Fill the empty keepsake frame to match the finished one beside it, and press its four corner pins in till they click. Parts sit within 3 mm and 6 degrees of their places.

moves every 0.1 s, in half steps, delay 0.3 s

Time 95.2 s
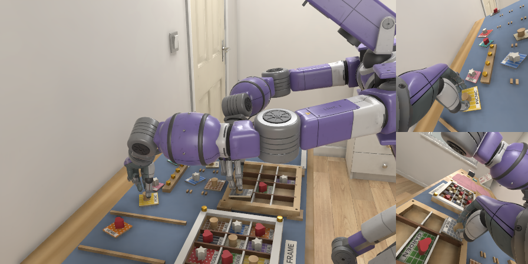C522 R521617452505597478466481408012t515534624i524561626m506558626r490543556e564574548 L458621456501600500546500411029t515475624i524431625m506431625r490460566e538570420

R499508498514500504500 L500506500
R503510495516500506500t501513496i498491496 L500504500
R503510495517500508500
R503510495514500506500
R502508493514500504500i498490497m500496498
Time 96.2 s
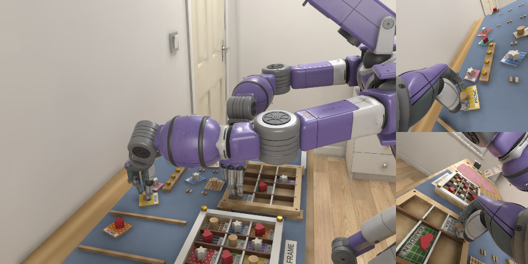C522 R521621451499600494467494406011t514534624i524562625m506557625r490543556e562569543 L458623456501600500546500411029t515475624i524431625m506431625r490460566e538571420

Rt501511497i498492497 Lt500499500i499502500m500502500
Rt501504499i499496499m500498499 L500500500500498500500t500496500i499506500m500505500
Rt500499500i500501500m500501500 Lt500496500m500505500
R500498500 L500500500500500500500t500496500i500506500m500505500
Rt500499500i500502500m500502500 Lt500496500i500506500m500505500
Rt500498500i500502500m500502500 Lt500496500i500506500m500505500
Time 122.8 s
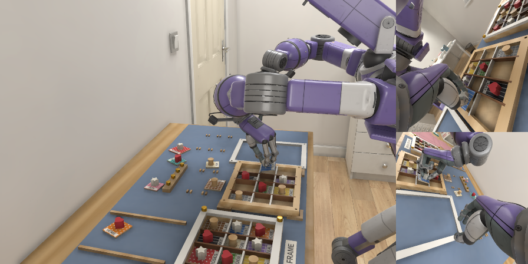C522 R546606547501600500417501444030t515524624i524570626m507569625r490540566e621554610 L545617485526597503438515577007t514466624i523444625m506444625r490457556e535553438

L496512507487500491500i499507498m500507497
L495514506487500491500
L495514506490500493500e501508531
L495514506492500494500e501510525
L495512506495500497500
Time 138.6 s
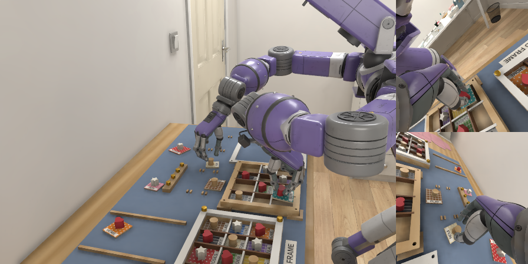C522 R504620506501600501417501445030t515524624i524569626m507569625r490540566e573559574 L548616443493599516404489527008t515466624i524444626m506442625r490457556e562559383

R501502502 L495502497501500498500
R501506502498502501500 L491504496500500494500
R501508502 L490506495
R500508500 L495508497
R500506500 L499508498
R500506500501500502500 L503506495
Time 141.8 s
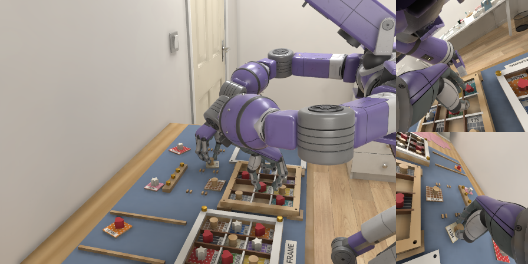C522 R504622506500600500416500446012t515532624i524559626m506559625r490540563e573561575 L534615448503600501401503487028t515475625i523432625m506432626r490460564e552558393

R546446464495508506500t502514496i498491497r500500497 L404500536501410502500e489498514
R568458447493512506500 L404500536501410502500
R589480432492514509500t502515495m500494497r500501497 L406502536499410502500
R600492423491516511500e492498486 L404500536499410502500
R604500420491516511500e481506472 L406500536499410502500
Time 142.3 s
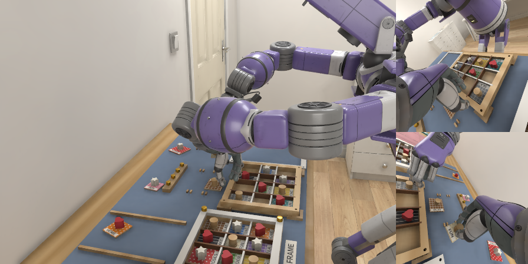C522 R512610499496600497413495450012t515532624i524559626m506558625r490540559e574554577 L510615457502600502439502421027t515474624i523432625m506432626r490460566e549558397

R604502420491516511500i499490497r500501499e471512452 L402500537499408502500e491488519
R586512431493514510500e469520444 L406500536501410502500e488480524
R569520444494512508500e472524446 L402496537501410504500e483474536
R546532466497508503500e479530458 L404504536499410502500e477470542
R524526481499504502500e488524474 L407500538499412502500
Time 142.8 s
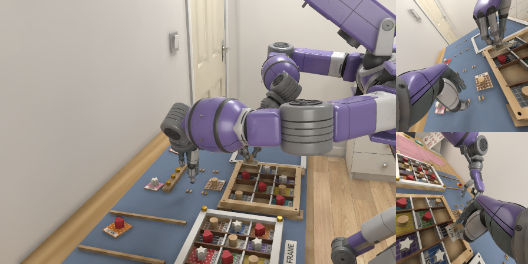C522 R537609479484598491409482463012t515532624i525559626m506558625r490542557e570556568 L485614466501600501515501401027t515474624i523432625m506432626r490460566e546556401

R508518493498502501500e496514487 L420506534499424502500
L435514527499438502500
R500502500 L459522516499460502500
L479524508501480502500e491512519
L492518502
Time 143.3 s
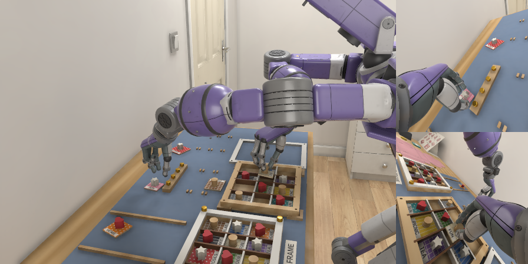C522 R543615474482598489408479468012t515532624i525559626m506558625r490542556e567561562 L464616474501600500575500434027t515474624i523432625m506432626r490460566e540549416

L498508501500498500500
hold
L500500500498500501500
L500500500
hold
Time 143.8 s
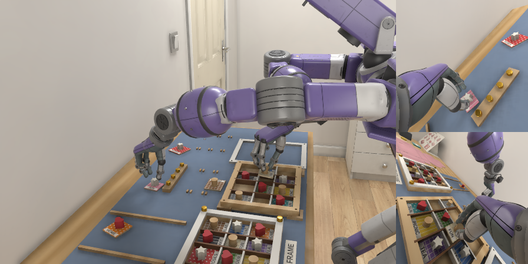C522 R543615474482598489408480467012t515532624i525559626m506558625r490542556e567561562 L461619475500600501581500441027t515474624i523432625m506432626r490460566e539551419

Rt503514496r500501499
R501504502497500503500 L501500502500508500500
R503508503493498504500 L501502502500514500500
R503510503 L502504501500518500500
R501510502m500495498 L503502503502518499500
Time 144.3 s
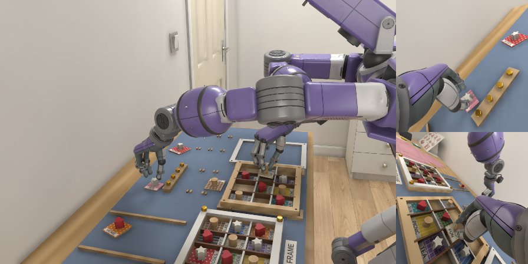C522 R543615474481598489408479468012t516532624i525559626m506558625r490543556e567561563 L461619475500600500580500439027t515474624i523432625m506432626r490460566e539551419

R502508501i497490496 L501504502502512499500
R505504503 L500508500
R504506501504500493500 L500510500
R497508497508500483500 L500510500
R494510495511500480500 L499510498
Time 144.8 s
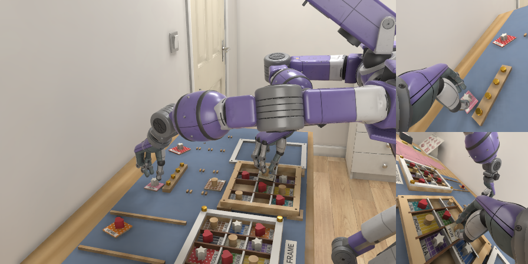C522 R544617475480597486408477467012t516532624i524559626m506558625r490543556e568564564 L462620476500600501572500431027t515474624i523432625m506432626r490460566e538555419

R493512496511500482500 L500510500
R493510496508500485500 L500508500
R494510495507500488500 L501508502
R495510497504500493500 L500506500
R496510499
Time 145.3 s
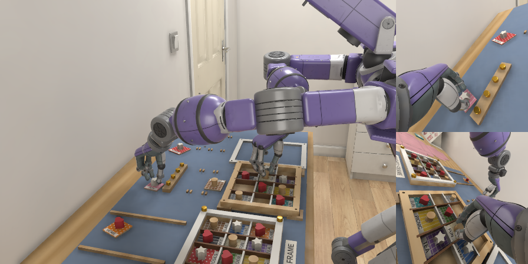C522 R543620474495600494406493466012t516532624i524559626m506559625r490543556e566562561 L462623476500600501572500431027t515474624i523432625m506432626r490460566e538556419

R500508500
hold
hold
hold
Rt501512496i498492497m500496498 Lt500498500i500501500m500503500
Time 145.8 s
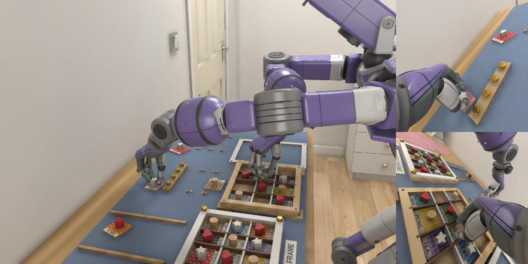C522 R542622474498600496406497466012t516532624i524559626m506558625r490543556e566562560 L462623476500600501572501431027t515474624i523432625m506432626r490460566e538557419

R500500500t500504499i499497499m500498499 Lt500495500i500504500m500506500
Rt500499500i500501500m500501500e499492498
Rt500499500i500501500m500501500 Lt500496500i500504500m500506499
Rt500498500i500501500m500502500 Lt500496500i500504500m500506500
R500498500t500498500i500502500m500503500 Lt500496500i500504500m500505500
R500488500t500495500i500506500m500507500r500499501 Lt500496500i500504500m500505500
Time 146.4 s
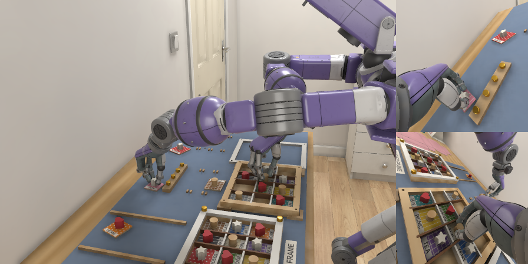C522 R542622474498600496406497466015t516530624i525561626m506559625r490543556e566561560 L462623476500600501572500431017t515469624i523436625m506438625r490460566e538557419

R499478502500502500500t500494500i500508499m500509500r500498505 Lt500501500i500504500
R490468509500506500500t500497500r500497506 Lt500501500i500504500m500500499
R477464521502512499500i499503500r500498506 Li500505500m500500499
R458476541502522499500r500499505 Li500505500
R439490562502534499500r500500504e510492528 Lt500496499i500501500m500501500
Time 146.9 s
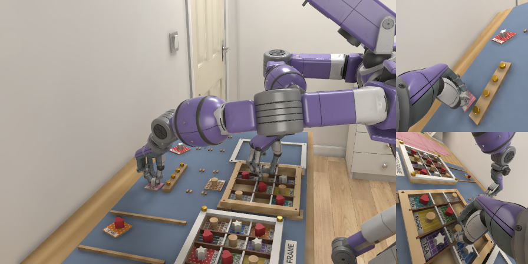C522 R542618475498600496405497468029t516524624i524568625m506568625r490541560e566559560 L462623476500600501572501431011t515468625i523442625m506443626r490460566e538557419

R419498580502544499500e512492528 Lt501490498i499502499m500504499r500500499
R409500589502548499500e512494526 L500498500t501485495i499504497m500506497r500500497
R407500594502550499500r500500501e508502519 L498488501t502485495i499507497m500506497
R405502596502554499500e503506512 L502480499498500499500t501491497i499505498m500505498r500500497e502484501
R403496595502554499500t499500500e501504502 L512454497498492499500r500500497
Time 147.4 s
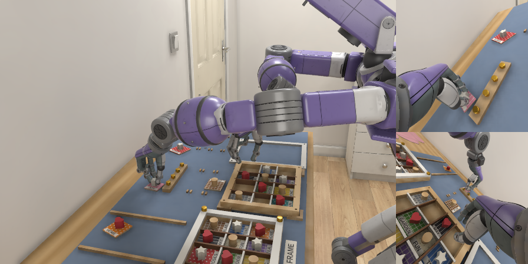C522 R525614491498600498400498497030t516525624i524569626m506569625r490540565e569556566 L461623476500600501572501431008t515466624i523443626m506443625r490460565e538556419

R404496593502552499500e498500494 L524438491498482501500
R408502592502550499500e494504485 L552450479496464499500r500500497
R415500585502548499500e489506476 L573464470495450497500t501489497i499506498m499506497e538426451
R414500584500546500500e486508467 L592480465494438493500t501487496i499507498r500499497e539456443
R417502580500544500500e483510455 L601494460493430492500e535492440
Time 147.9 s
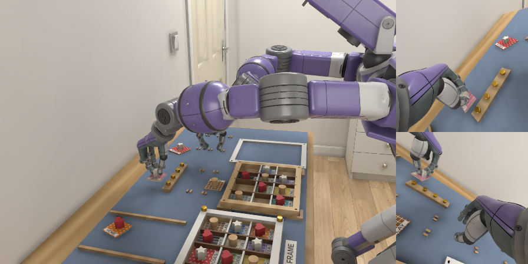C522 R501614515499600500409500542030t515525624i524569626m506569625r490540566e568557566 L467613473500600498580499441008t515466624i523443625m507443625r490460560e542544415

R423504572502540501500 L606498456494424493500i499507497r500499498e527514444
R431512564502536501500 L614498454494418493500r500499499e521532450
R449518546502528501500 L619498451493414492500r500499499e514534463
R469522528500516500500 L624498447495410489500e512518476
R486520510501506502500 L622498448497412488500e511500486
